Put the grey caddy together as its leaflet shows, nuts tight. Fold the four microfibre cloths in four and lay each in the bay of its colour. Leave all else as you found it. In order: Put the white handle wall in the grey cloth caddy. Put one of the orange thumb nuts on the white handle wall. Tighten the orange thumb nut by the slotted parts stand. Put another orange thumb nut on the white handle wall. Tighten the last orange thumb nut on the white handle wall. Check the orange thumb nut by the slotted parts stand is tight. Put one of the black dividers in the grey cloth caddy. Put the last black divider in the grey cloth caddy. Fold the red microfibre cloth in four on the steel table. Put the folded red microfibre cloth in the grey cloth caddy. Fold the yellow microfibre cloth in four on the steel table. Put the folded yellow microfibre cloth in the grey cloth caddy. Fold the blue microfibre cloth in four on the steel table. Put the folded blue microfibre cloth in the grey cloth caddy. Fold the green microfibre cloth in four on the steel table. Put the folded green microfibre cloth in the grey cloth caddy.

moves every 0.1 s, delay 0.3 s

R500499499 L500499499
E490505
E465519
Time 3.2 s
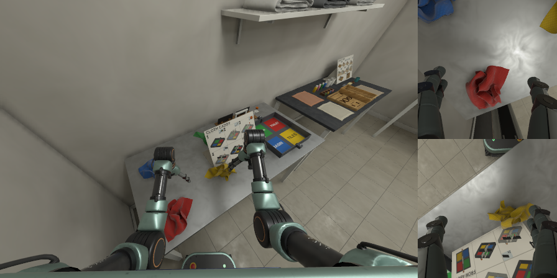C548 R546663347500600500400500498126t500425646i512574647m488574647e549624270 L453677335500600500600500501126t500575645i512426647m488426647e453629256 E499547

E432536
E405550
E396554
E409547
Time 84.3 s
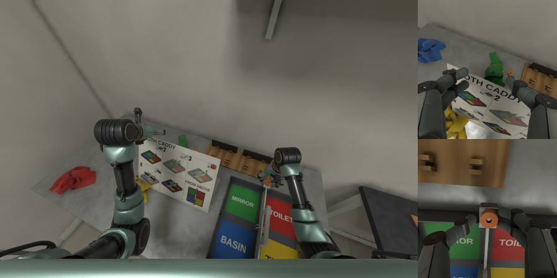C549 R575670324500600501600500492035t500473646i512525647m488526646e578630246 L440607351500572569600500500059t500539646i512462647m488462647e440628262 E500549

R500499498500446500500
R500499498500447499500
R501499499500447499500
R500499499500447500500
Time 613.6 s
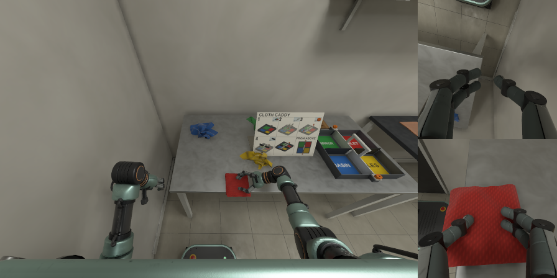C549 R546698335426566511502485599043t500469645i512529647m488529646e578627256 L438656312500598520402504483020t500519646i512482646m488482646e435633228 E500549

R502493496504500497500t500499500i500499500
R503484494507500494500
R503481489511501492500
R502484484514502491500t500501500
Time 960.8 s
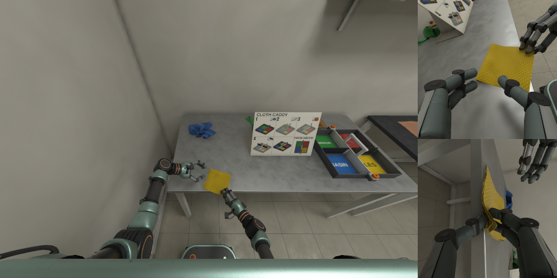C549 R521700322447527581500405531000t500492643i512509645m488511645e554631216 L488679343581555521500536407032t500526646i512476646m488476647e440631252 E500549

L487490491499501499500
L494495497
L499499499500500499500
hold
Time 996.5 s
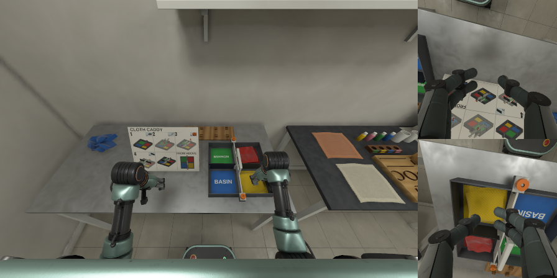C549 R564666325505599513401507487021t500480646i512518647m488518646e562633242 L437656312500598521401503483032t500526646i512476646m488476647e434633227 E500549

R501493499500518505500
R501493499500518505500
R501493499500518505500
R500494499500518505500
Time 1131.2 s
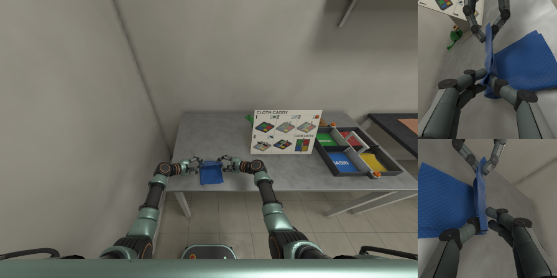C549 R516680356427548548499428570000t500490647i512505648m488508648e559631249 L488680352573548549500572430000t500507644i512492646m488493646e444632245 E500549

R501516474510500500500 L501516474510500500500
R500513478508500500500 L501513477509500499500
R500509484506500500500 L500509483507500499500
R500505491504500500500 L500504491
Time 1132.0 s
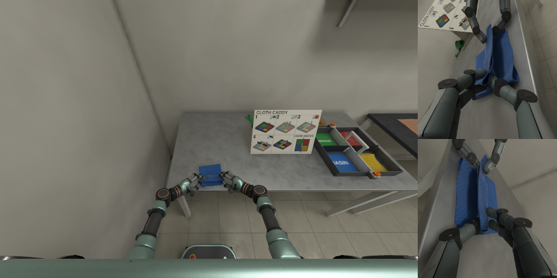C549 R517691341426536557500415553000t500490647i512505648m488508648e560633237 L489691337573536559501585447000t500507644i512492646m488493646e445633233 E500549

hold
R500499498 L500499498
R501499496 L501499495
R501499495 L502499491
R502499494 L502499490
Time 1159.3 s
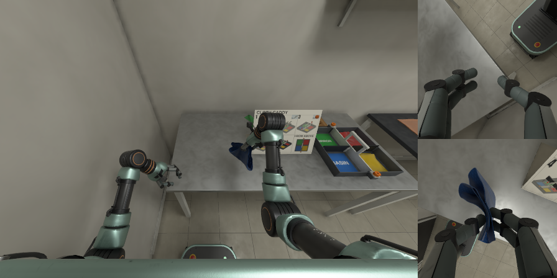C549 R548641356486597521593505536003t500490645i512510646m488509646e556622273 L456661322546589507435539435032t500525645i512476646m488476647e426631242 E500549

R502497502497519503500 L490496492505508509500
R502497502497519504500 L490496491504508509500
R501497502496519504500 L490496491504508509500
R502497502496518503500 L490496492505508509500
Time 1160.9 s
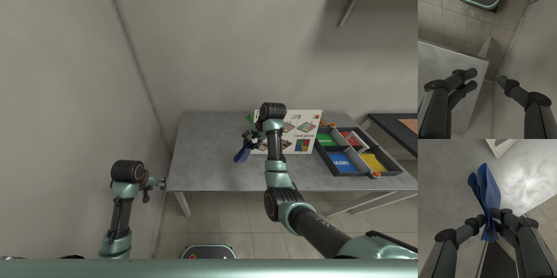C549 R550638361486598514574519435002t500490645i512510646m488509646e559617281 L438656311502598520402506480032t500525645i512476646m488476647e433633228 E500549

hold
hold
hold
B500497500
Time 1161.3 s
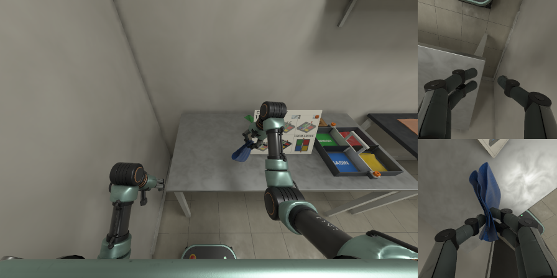C549 R551638361487598514570519431002t500490645i512510646m488509646e559617282 L437656311500598521402504482032t500525645i512476646m488476647e433633226 E500549

B501492500
B501484500
B500475500
B500467500
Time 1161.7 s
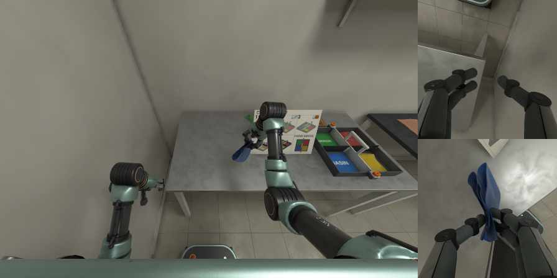C549 R551638361487598514570519431002t500490645i512510646m488509646e560617282 L438656311500598521402504482032t500525645i512476646m488476647e434633227 E500549

B500460500
B500454501
B500448501
B500442501
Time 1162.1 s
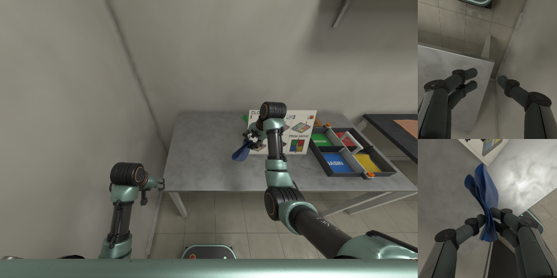C549 R551638361487598514570519431002t500490645i512510646m488509646e559617282 L438656311500598521402504482032t500525645i512476646m488476647e434633227 E500549

B500438500
B500434500
R502499499 B501429500
B501426501
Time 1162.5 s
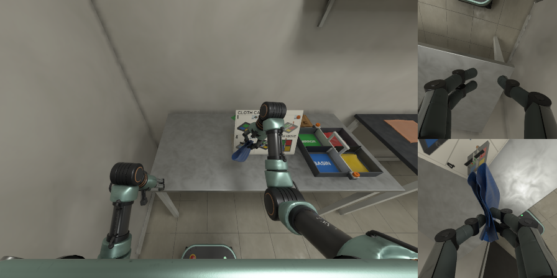C549 R551638361487598514570519431002t500490645i512510646m488509646e559617282 L437656311500598521402504482032t500525645i512476646m488476647e434633226 E500549

B500426501
B500423501
B500423500
B500423500
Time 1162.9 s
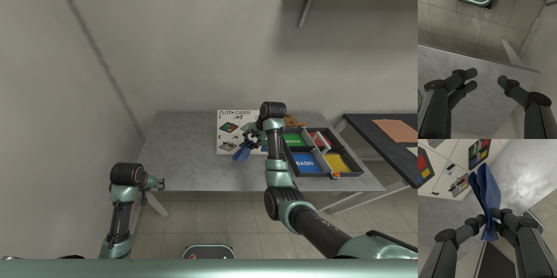C549 R551638361487598514570519431002t500490645i512510646m488509646e559616281 L437656311500598521402504482032t500525645i512476646m488476647e433633226 E500549

B500427500
B501428501
B501432501
B500437501
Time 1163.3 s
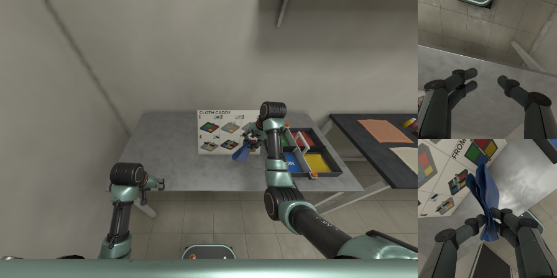C549 R550638361486598514570520431002t500490645i512510646m488509646e558616282 L437656311500598521402504482032t500525645i512476646m488476647e433633226 E500549

B500440500
B500446500
B500453500
L498500499500501500500 B500459500
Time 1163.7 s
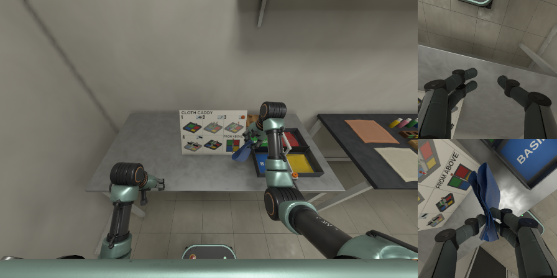C549 R551638361487598514570519431002t500490645i512510646m488509646e559616281 L437656311500598521402504482032t500525645i512476646m488476647e433633226 E500549

B500467500
B500476500
B500482501
B500490501
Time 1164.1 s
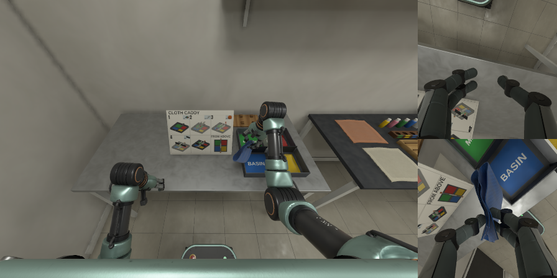C549 R550638361486598514570520431002t500490645i512510646m488509646e557616282 L437656311500598521402503482032t500525645i512476646m488476647e432633226 E500549

hold
hold
hold
hold
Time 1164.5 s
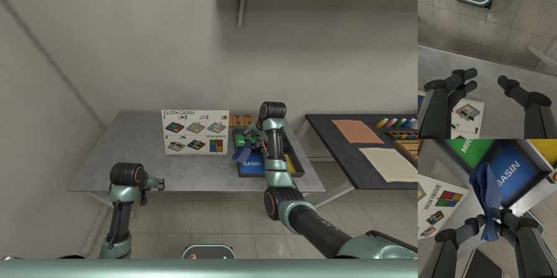C549 R550638361486598514570520431002t500490645i512510646m488509646e558616282 L437656311500598521402503482032t500525645i512476646m488476647e433633226 E500549

hold
hold
hold
hold
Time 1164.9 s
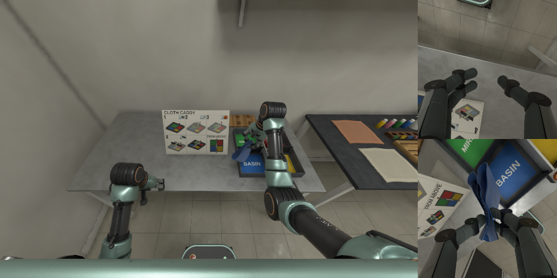C549 R551638361487598514570519431002t500490645i512510646m488509646e559616282 L437656311500598521402504482032t500525645i512476646m488476647e434633226 E500549

hold
R500500506499500499500
R501501514498500498500
R501501522498500498500
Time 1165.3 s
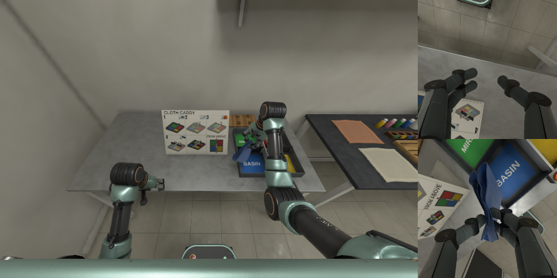C549 R551638361487598514570519431002t500490645i512510646m488509646e559616282 L437656311500598521402504482032t500525645i512476646m488476647e434633226 E500549

R501501526497500497500
R502502528497501497500t500509496i500493497m500493497
R502502528497501497500t500511495i500491496m500491496
R502502527498500497500t500513494i500489496m500490496
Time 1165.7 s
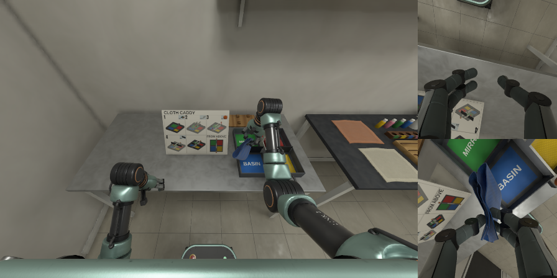C549 R551639369490599510570515430002t500490645i512510646m488509646e558610289 L437656311500598521402504482032t500525645i512476646m488476647e433633226 E500549

R502502525498500497500t500515493i500488495m500488495
R502509517499500497500t500517491i500486494m500487494
R502516509501501497500t500519490i500485493m500485493
R502523502503500497500
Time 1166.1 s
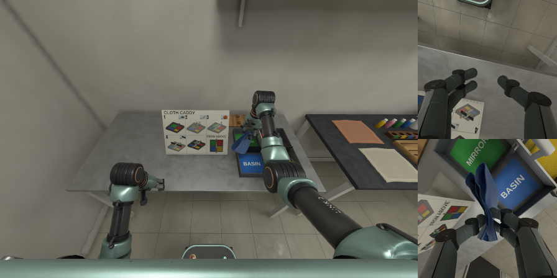C549 R552641380494600506571508430002t500490645i512510646m488509646e557598299 L437656310500598521402504482032t500525645i512476646m488476647e434633226 E500549

R503525498504500497500t500514493i500489495m500489495
R507525492505501498500t500508497i500493498m500494498
R512521488507501500500
R515520484508501501500
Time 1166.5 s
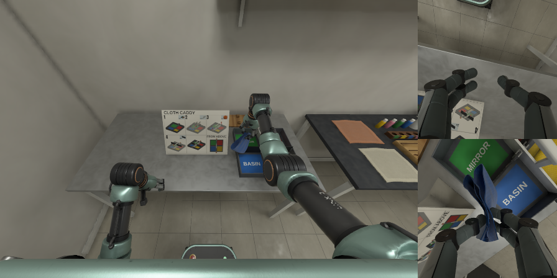C549 R553649383498600508571507430001t500491644i512510646m488508646e556598299 L437656310500598521402504482032t500525645i512476646m488476647e434633226 E500549

R516519483507500501500m500493497
R515518483506500500500
R514517484506501500500t500509496
R512515486505501500500i500492497
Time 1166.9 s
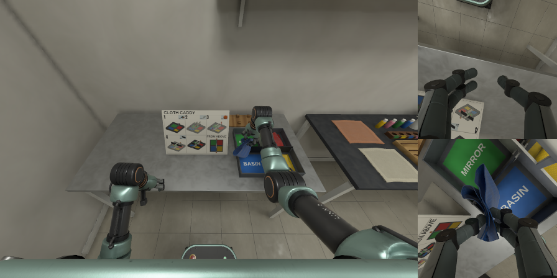C549 R558658378498598517570514430002t500490645i512510647m488509646e559610289 L437656310500598521402504482032t500525645i512476646m488476647e433633226 E500549

R510511489503500500500
R505505494
hold
R500499499
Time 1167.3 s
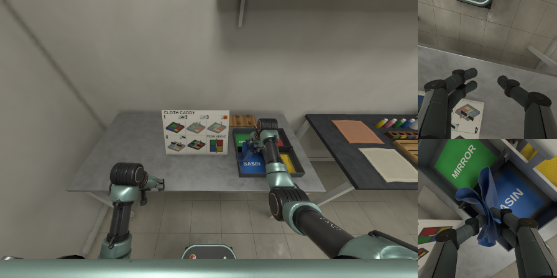C549 R563664373498597524569519430002t500490645i512510647m488509646e563618280 L437656311500598521402504482032t500525645i512476646m488476647e433633226 E500549

hold
hold
hold
hold
hold
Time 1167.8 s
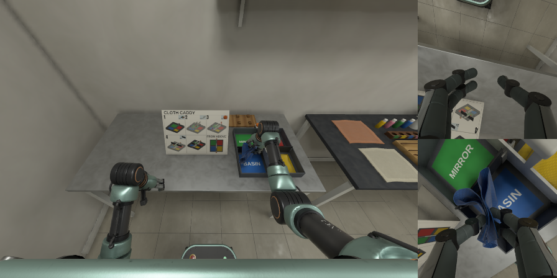C549 R564665373498597524570519431002t500490645i512510647m488509646e563618279 L437656311500598521402504482032t500525645i512476646m488476647e434633226 E500549

hold
R501498499
R501499498501500500500
R504503495
R506509492501501501500
R509512490502501501500
R511514489
R512516488502500501500
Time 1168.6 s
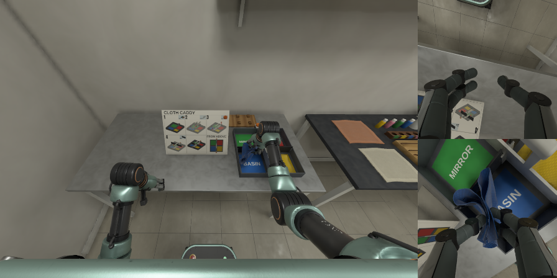C549 R565666372498597525570519431002t500490645i512510647m488509646e565619277 L437656311500598521402504482032t500525645i512476646m488476647e434633226 E500549

R512516489502500501500
R511516488
R511515488501500500500
R510516489
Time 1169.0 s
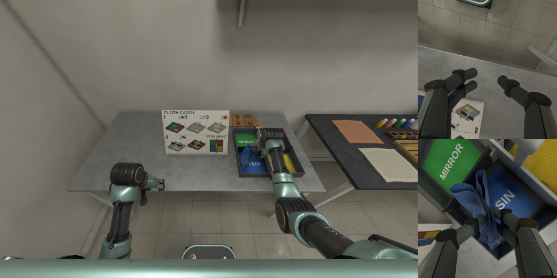C549 R569672368497596527569522431002t500490645i512510647m488509646e569622272 L437656311500598521402504482032t500525645i512476646m488476647e433633226 E500549

R511517489
R510516489
R509516489
R508513490
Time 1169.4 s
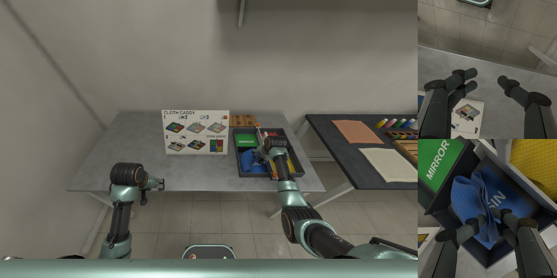C549 R574679363497596528569523431002t500490645i512510647m488509646e572624267 L437656311500598521402504482032t500525645i512476646m488476647e433633227 E500549

R506509493
R503505496
hold
hold
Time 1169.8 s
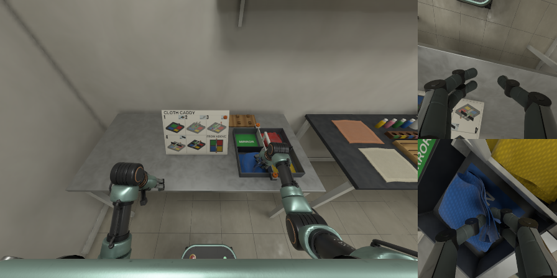C549 R577686360497596528569523431002t500490645i512510647m488509646e574625264 L437656311500598521402504482032t500525645i512476646m488476647e433633227 E500549

hold
hold
R499497499
R497491502
R493484505
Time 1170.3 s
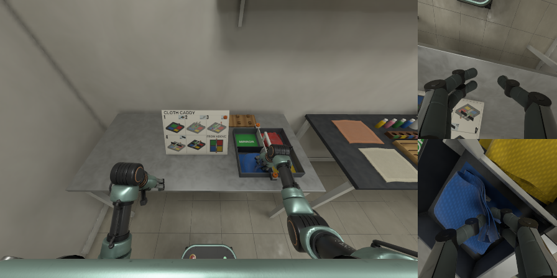C549 R578687359497596528569523431002t500490645i512510647m488509646e574625263 L437656311500598521402504482032t500525645i512476646m488476647e433633227 E500549

R490476509
R488472510499500499500
R488469511
R487470512498500499500
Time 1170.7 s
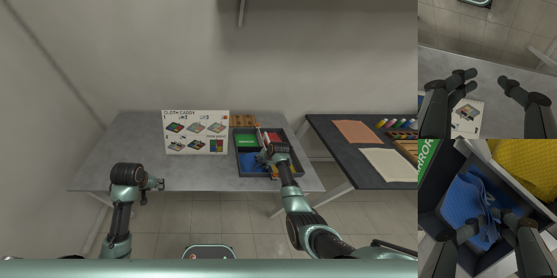C549 R575681361497596528569523431002t500490645i512510647m488509646e573625265 L437656311500598521402504482032t500525645i512476646m488476647e433633227 E500549

R486471513496500499500
R485472514494500499500
R484472515494500499500
R485473515494499498500
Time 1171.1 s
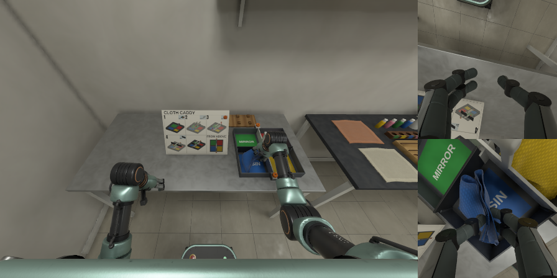C549 R570670367498597525569520430002t500490645i512510647m488509646e569622273 L437656311500598521402504482032t500525645i512476646m488476647e433633227 E500549

R483473516493499498500
R483475516493500498500
R482476518493500498500
R481478518493500498500
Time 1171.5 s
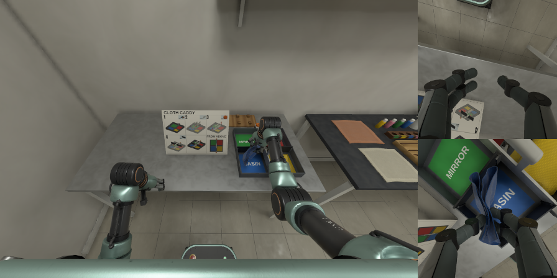C549 R564659373500599516570512430002t500490645i512510647m488509646e563614285 L437656311500598521402504482032t500525645i512476646m488476647e434633226 E500549

R483482516494500498500
R487487511495500498500
R494492505
hold
